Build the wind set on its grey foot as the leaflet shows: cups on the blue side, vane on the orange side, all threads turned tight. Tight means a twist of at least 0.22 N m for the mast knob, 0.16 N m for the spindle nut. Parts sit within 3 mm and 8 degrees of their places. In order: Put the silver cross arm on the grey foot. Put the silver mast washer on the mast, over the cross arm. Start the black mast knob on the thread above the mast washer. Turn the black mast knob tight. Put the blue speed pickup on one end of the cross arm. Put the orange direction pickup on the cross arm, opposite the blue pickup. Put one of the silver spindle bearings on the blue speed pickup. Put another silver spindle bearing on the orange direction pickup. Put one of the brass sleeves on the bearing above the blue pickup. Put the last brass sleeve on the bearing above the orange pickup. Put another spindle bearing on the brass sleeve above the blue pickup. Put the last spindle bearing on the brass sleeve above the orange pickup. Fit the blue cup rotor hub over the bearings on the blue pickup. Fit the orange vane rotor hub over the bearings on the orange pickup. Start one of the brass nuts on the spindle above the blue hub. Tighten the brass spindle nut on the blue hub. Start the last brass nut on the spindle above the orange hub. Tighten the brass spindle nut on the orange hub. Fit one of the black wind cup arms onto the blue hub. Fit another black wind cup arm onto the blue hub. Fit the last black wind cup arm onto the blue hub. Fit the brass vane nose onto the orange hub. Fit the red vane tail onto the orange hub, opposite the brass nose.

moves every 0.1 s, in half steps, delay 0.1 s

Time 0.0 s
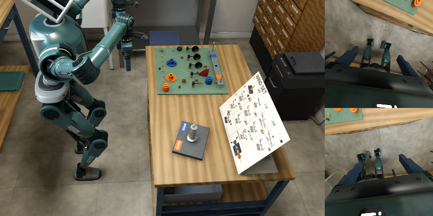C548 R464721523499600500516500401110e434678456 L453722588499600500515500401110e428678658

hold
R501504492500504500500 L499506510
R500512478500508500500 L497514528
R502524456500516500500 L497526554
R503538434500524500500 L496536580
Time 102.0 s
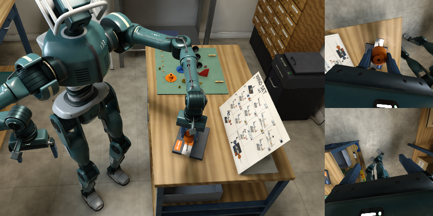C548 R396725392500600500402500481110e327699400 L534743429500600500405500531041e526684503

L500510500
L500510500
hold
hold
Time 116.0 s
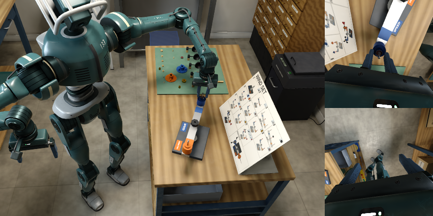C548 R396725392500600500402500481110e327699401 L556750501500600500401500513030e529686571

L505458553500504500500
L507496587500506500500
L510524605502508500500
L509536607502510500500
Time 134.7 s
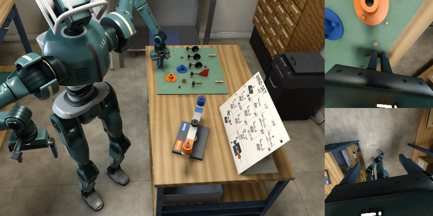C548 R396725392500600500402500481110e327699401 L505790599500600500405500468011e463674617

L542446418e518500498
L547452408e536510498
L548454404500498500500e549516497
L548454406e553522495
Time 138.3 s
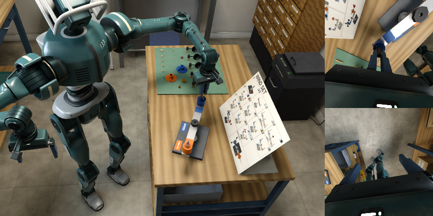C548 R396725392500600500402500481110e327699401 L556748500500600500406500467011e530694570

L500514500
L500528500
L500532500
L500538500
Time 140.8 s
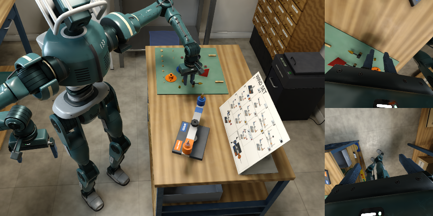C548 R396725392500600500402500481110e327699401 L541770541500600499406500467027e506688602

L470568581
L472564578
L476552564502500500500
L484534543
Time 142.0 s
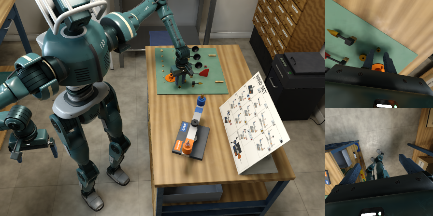C548 R396725392500600500402500481110e327699401 L534790560500600500406500467027e501685605

L502536502
L500524500
L500512500
hold
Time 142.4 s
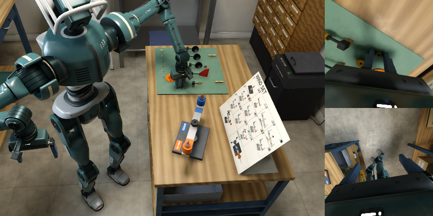C548 R396725392500600500402500481110e327699401 L534796560500600500406500467027e504687603

L500500500
L500498500500500500473
hold
L500500500
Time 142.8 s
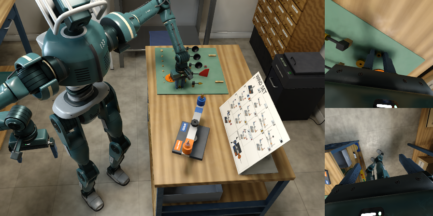C548 R396725392500600500402500481110e327699401 L534796560500600500406500467016e504687603

hold
hold
hold
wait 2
L498482498
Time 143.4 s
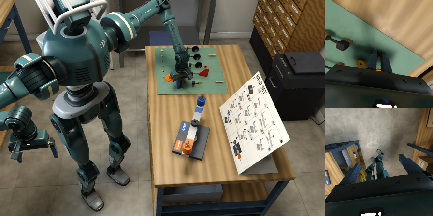C548 R396725392500600500402500481110e327699401 L534796560500600500406500467012e504687603

L499464488
L500452458
L501452426500498500500
L501452406
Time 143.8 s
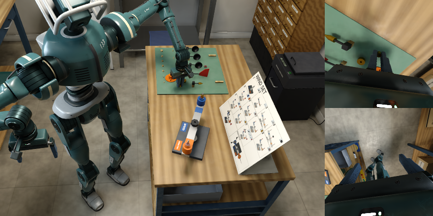C548 R396725392500600500402500481110e327699401 L534787552500600500406500466012e503687604

L500456401
L500456400500498500500
L500456400
L500456400
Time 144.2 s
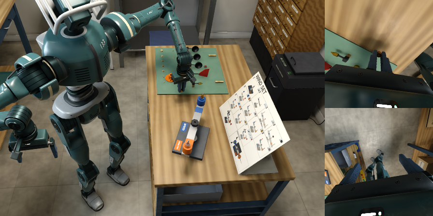C548 R396725392500600500402500481110e327699401 L534777531500600500406500465012e512692596

L500458400
L500458400498498500500
L500458400e552510425
L500458400
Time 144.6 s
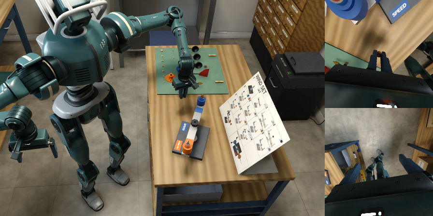C548 R396725392500600500402500481110e327699401 L534769510500600500407500465012e523696583

L500458400500498500500
L498460399500498502500
L500460398
L500462398
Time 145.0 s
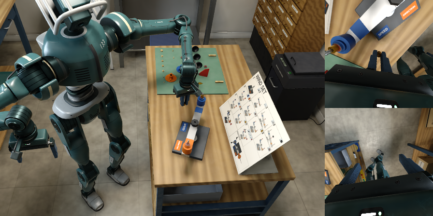C548 R396725392500600500402500481110e327699401 L534760489500600500407500464012e532697564

L500464398498498500500
L500464398
L500464398e510484400
L500464398500498500500
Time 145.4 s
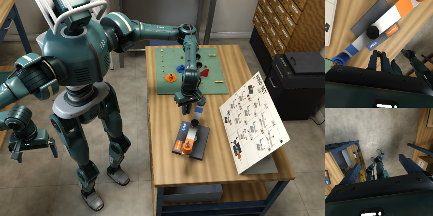C548 R396725392500600500402500481110e327699401 L534753467500600500407499463012e535696543

L500464398
L498466397
L498466397
L500468398
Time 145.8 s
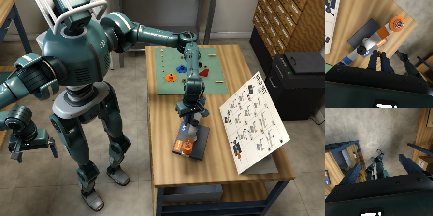C548 R396725392500600500402500481110e327699401 L534745446499600500407499462012e533693521

L500474401498498498500
L500488422
L501502446
L503506474500500500500
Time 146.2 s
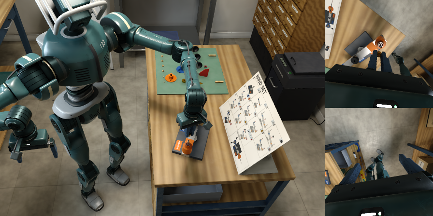C548 R396725391500600500402500481110e327699401 L534742429500600500408500461012e526691504

L503504492
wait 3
L500500500
L500502502
L498508504
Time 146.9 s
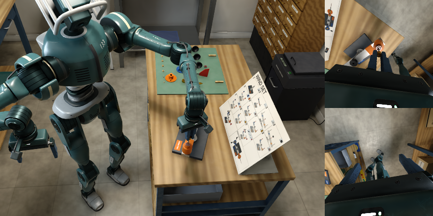C548 R396725392500600500402500481110e327699401 L534743428500600500408500461012e526691503

L497512506
L497512506
L500510504
L500510502
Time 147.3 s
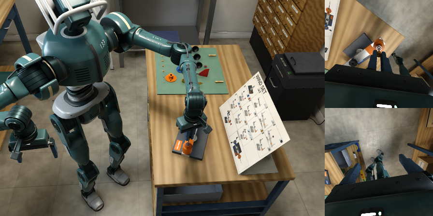C548 R396725392500600500402500481110e327699401 L534745429500600500408500461012e526692504

L500510500
L498512500
L498512500
L500510500
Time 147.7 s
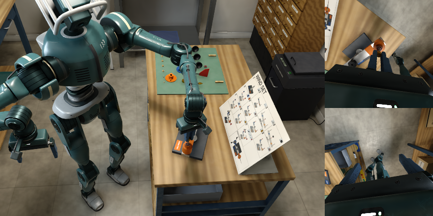C548 R396725392500600500402500481110e327699401 L534747429500600500408500461012e526694504

L500508500
L500504500
hold
hold
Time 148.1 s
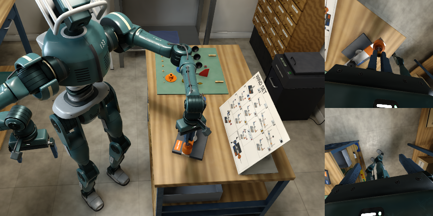C548 R396725392500600500402500481110e327699401 L534748429500600500408500461012e526694504

L500514500
L500528500e500504502
L500532500e500506502
L500536500e498514498
L502520500
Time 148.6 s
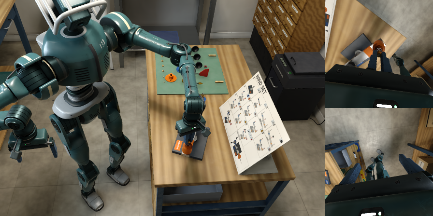C548 R396725392500600500402500481110e327699401 L534753429500600500408500461011e526696504

L500502500500500500513
hold
hold
hold
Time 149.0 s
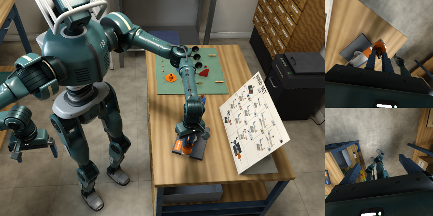C548 R396725392500600500402500481110e327699401 L534754429500600500408500461024e526696504

hold
hold
L500480500
L502460502
L503444512
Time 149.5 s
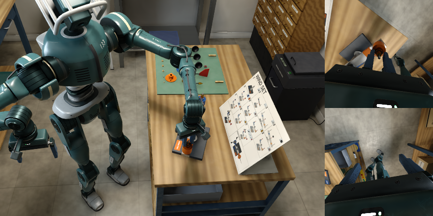C548 R396725392500600500402500481110e327699401 L534752429500600500408500461024e526694504

L507442531
L516460564
L523484591
L525500607500500500500e534500604
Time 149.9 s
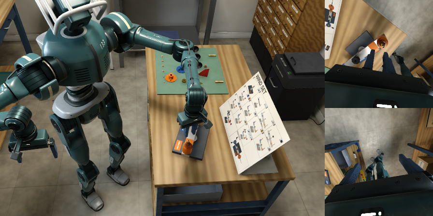C548 R396725391500600500402500481110e327699401 L536742438500600500408500461024e532691516

L525500607e525498607
L525500607e517496610
L527500609
L527500609
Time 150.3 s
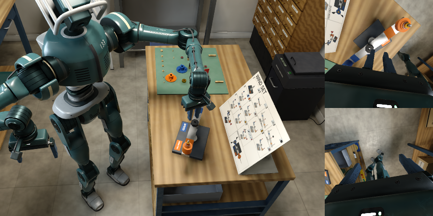C548 R396725392500600500402500481110e327699401 L541742461500600500408500461024e535691539

L527500609
L525500609
L525500607
L525502607
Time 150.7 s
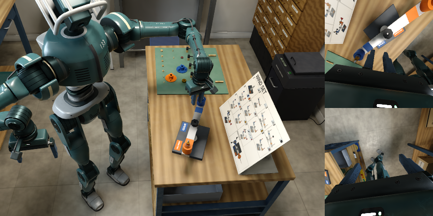C548 R396725392500600500402500481110e327699401 L547742484500600500408500461024e533691560

L527506607
L527514607
L526522605
L524534601
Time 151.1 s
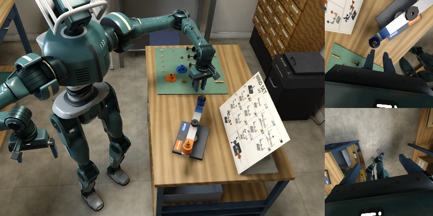C548 R396725392500600500402500481110e327699401 L552744506499600500408499461024e526692579

L524542597
L524550597502500498500
L525552595
L523554593
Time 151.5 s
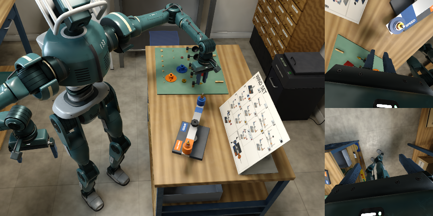C548 R396725392500600500402500481110e327699401 L557753526500600500408500461024e517691591

L523554593
L523554595
L523552595
L523552593
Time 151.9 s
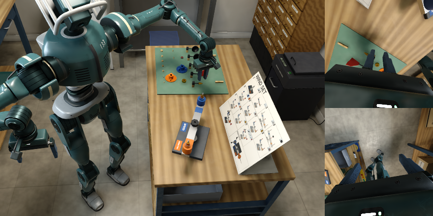C548 R396725392500600500402500481110e327699401 L562764546500600500408500461024e510690598

L523552589
L519540572
L511528549
L506512525
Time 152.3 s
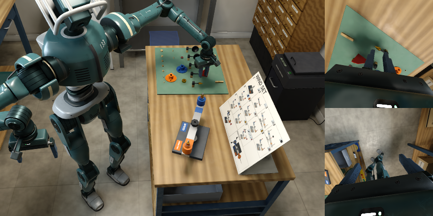C548 R396725392500600500402500481110e327699401 L566774563500600500408500461024e508689600

L501504508
hold
hold
R500504500 L500504500e502508500
R500518500e500518500 L500518500e500522500
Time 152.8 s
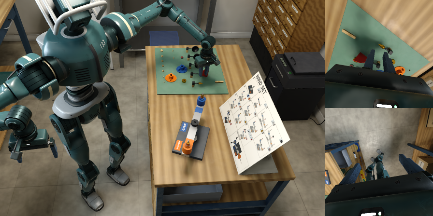C548 R396725392500600500402500481110e327699401 L567775565500600500408500461024e508689600

R500534500e500532500 L500534500e500538500
R500540500e500540500 L500540498e500544500
R500536500e500538500 L500536500e500538500
R500522500e500524500 L500520500e500522500
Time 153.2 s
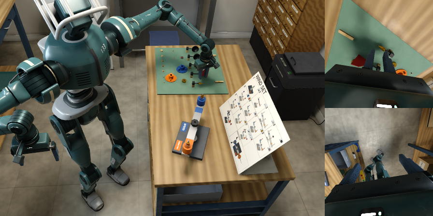C548 R396732392500600500402500481110e327707401 L567782564500600500408500461024e508697600

hold
hold
R500500500 L500502500
hold
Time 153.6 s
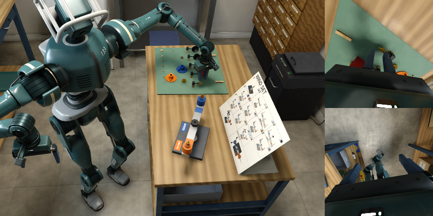C548 R396734392500600500402500481110e327708401 L567783565500600500408500461024e508698600

L500500500500500500509
L501492506500496500500
L504478519500490500500
L508464537500480500500
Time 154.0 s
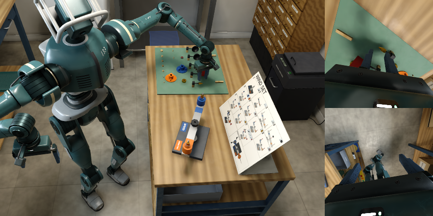C548 R396734392500600500402500481110e327708401 L567782566500600500409500458033e507698601

L514452558500470500500
L517456570500464500500
L517468574500462500500
L517482574500462500500
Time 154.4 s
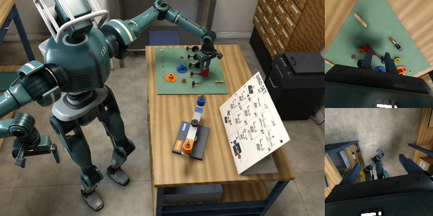C548 R396734392500600500402500481110e327708401 L570773579500600500422500438033e503696604

L519492574500462500500
L517502574500462500500
L517508574500460500500
L519518574500460500500
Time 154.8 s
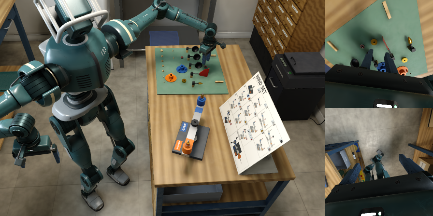C548 R396734392500600500402500481110e327708401 L574773595500600500442500418033e503696604

L519530574500462500500
L516536564500470500500
L511536547500482500500
L507526527
